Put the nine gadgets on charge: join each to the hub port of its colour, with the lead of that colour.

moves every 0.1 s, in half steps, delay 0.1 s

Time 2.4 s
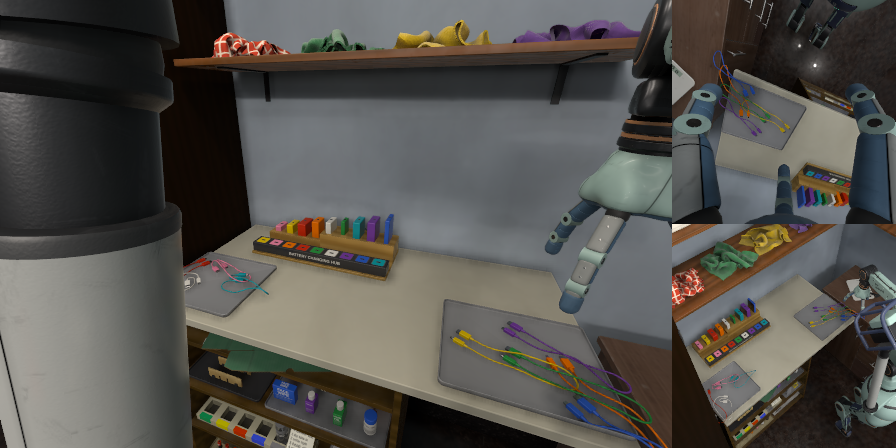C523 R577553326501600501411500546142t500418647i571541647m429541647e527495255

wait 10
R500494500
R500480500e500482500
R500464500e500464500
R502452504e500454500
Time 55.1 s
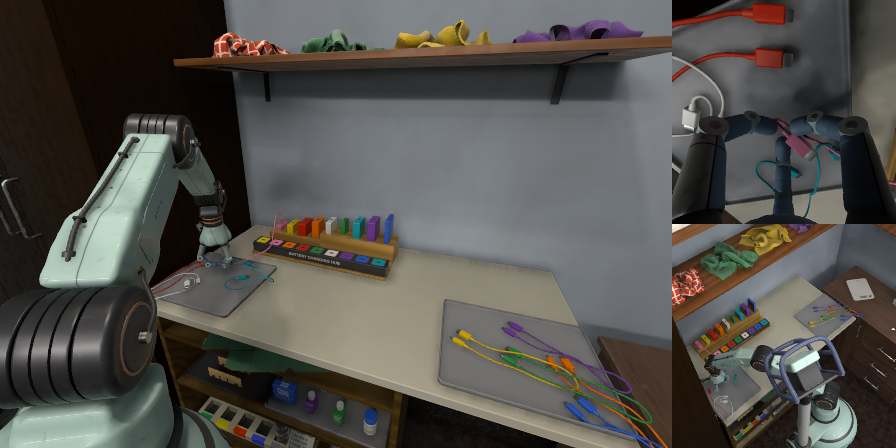C523 R402635470500600500593500537016t500483633i514508633m486507633e415525399

R500510500
hold
hold
Rt500503498
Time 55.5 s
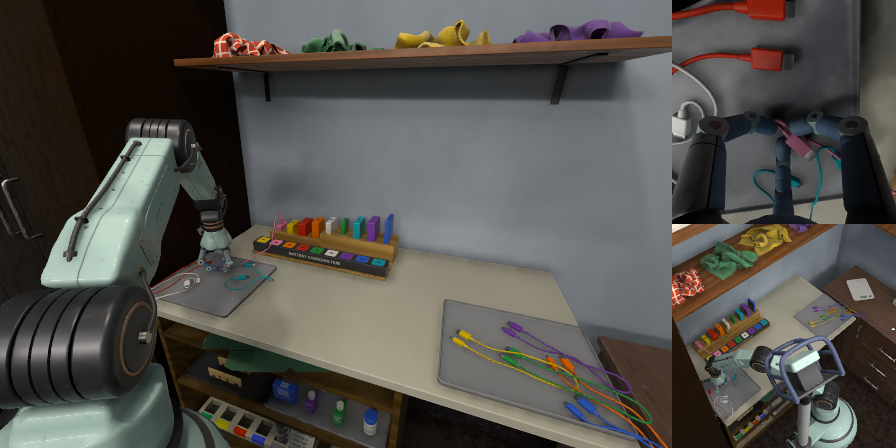C523 R402638470500600500593500537016t500483633i514508633m486507633e415527399

Rt500501499i497499498m503499498
Rt500498499i502501499m499502499
Rt500495500i505503500m496504500
Ri505503500m496504500
Rm496503500
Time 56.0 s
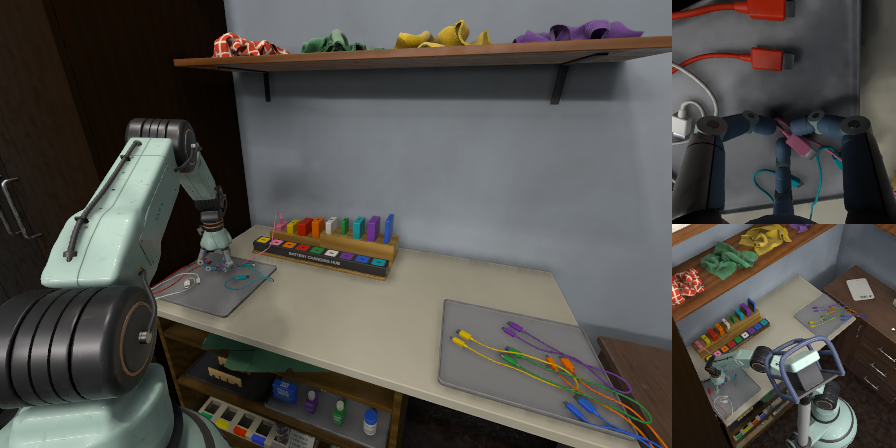C523 R402637470500600500593500537020t500481632i516509632m484508633e415526399

Rm498501500
hold
hold
R500496500
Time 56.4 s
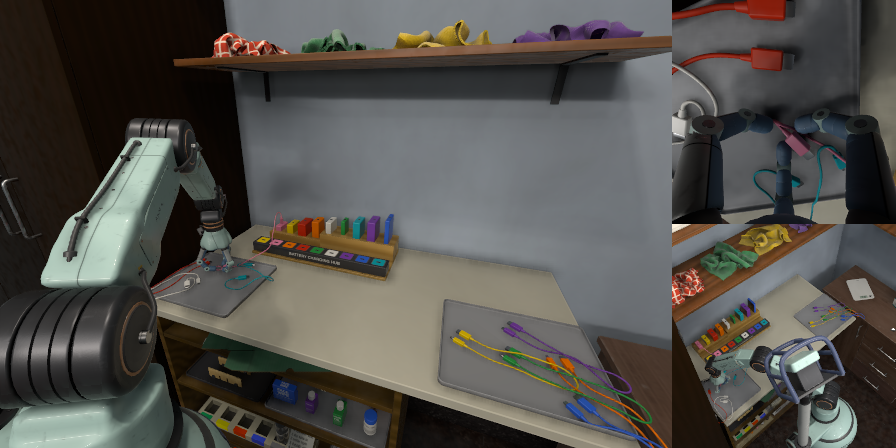C523 R402637470500600500593500537028t500478633i519511632m481511633e415526399

R502490499
R504478500
R507468500
R509456499
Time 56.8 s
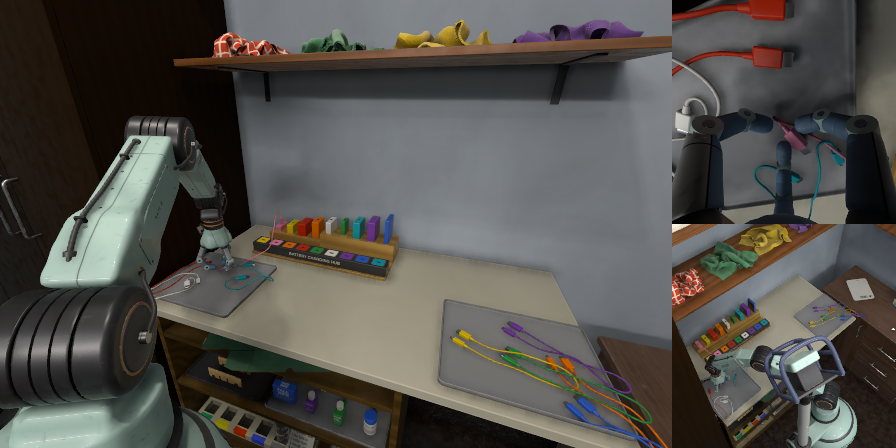C523 R403635470500600500593500537028t500478633i519511632m481511633e416525399

R509450499
R509452499
R506464499
R502480499
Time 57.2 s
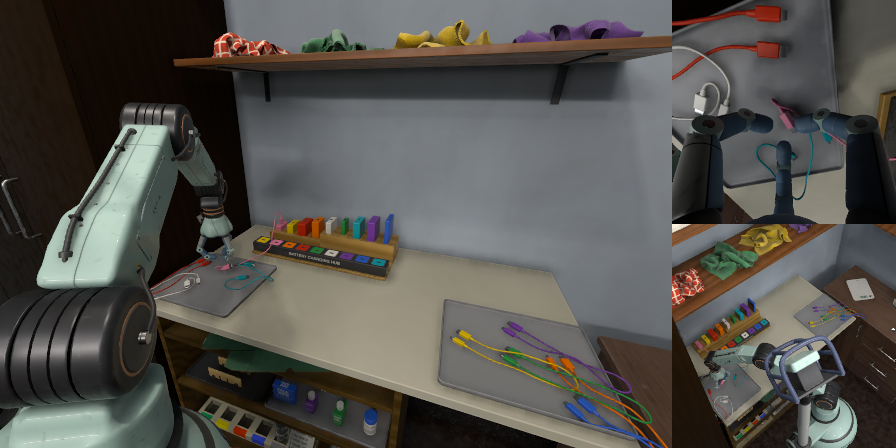C523 R405625470500600500593500537028t500478633i519511632m481511633e417519396

R500494500
hold
hold
hold
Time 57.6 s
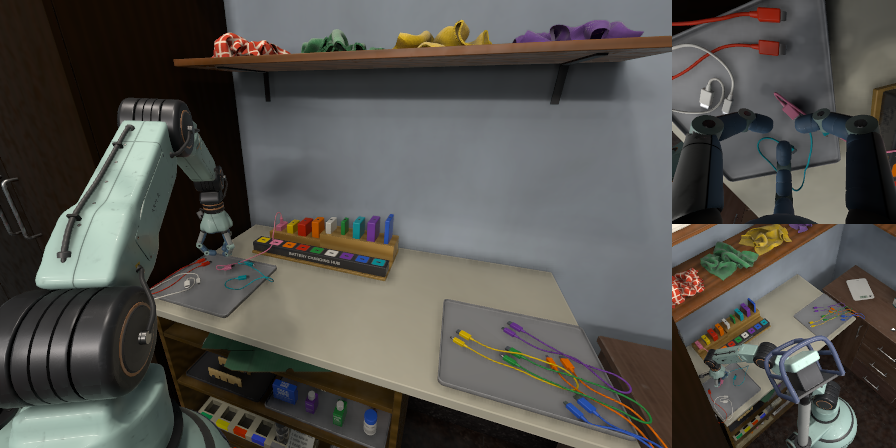C523 R405622469500600500593500537028t500478633i519511632m481511633e417518395

R498510501501486502500t500498500i502501500m498501500
R497522499501472502500
R495536499503460501500t500498500
R495544499502456499500
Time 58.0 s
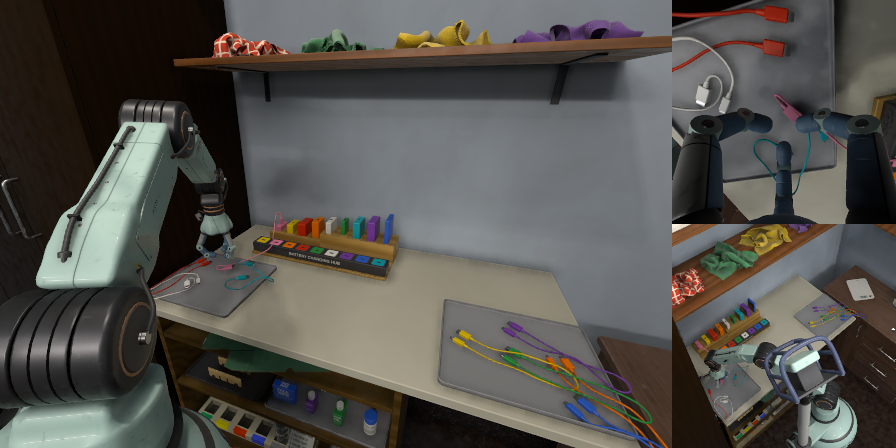C523 R405625469500600500588500547030t500477633i520511632m480511633e417519396

R496542498500468500500
R498538501498484501500
R500532500
R500526500
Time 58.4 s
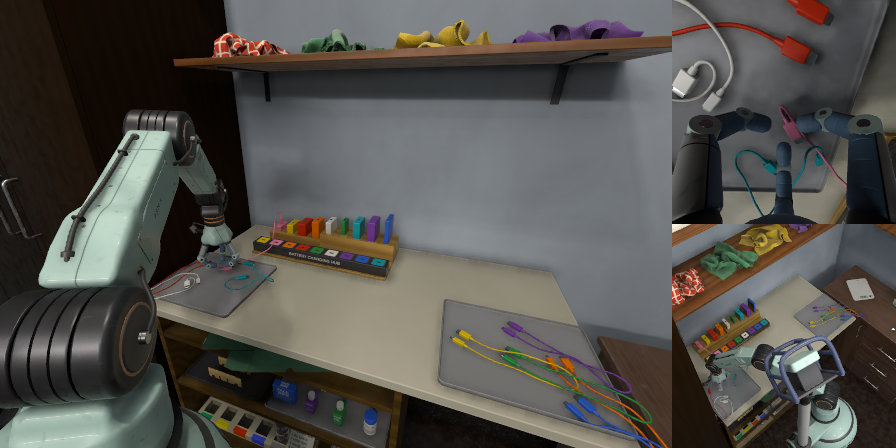C523 R404634469500600500575500566032t500476633i521512633m479512633e416524398

R500518500
R500512500
hold
hold
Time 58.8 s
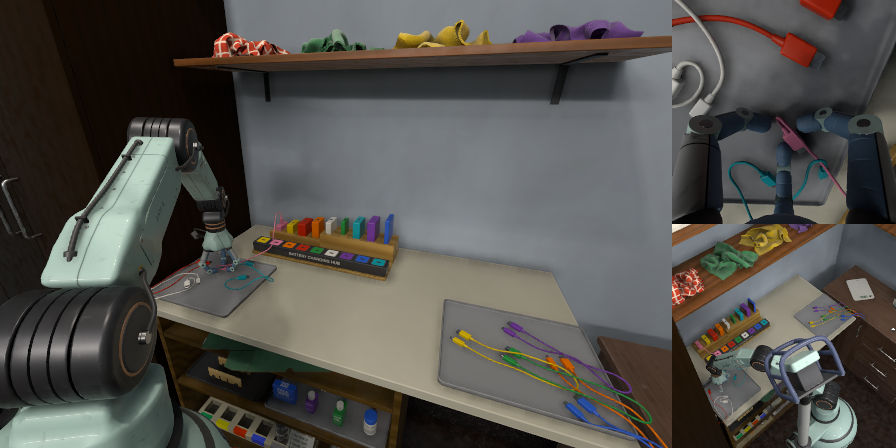C523 R404638469499600500575500566032t500476633i521512633m479512633e416526399

R500500500
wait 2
R500502500
R500506500
R500508500
R500500500i500501500
hold
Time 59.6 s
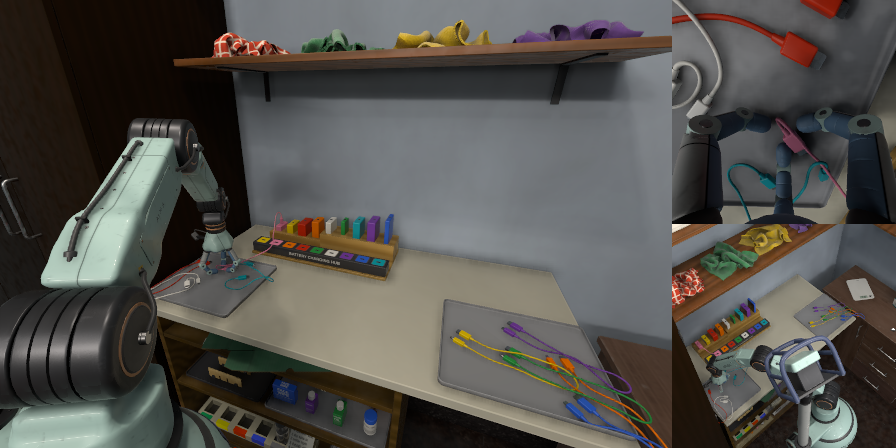C523 R404639469499600500575500566032t500476633i521512632m479512632e416526400

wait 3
Rm500501500
Rt500505500i496498500m504498500
hold
Rt500505500i496497500m504498500
Rt500504500i496497500m504497500
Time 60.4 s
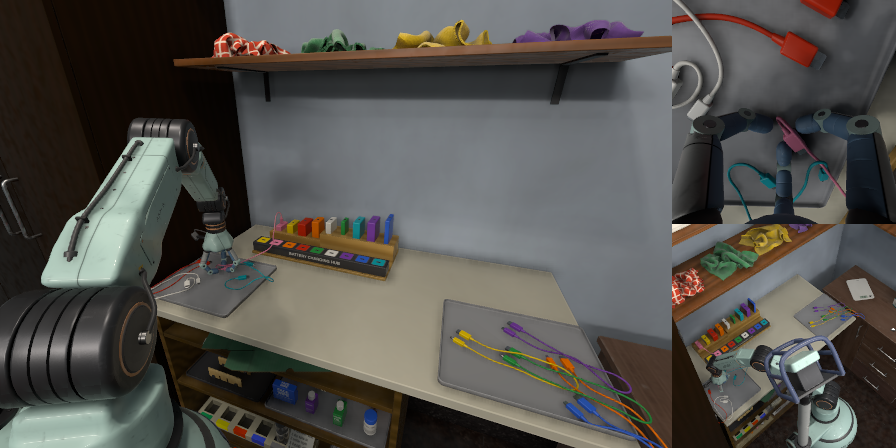C523 R404639469499600500575500566027t500479633i519511632m481511633e416526399

Rt500503500i496497500m504497500
Rt500503500i496498500m504497500
Rt500504500i500501500m500501500
Rt500504500m500501500
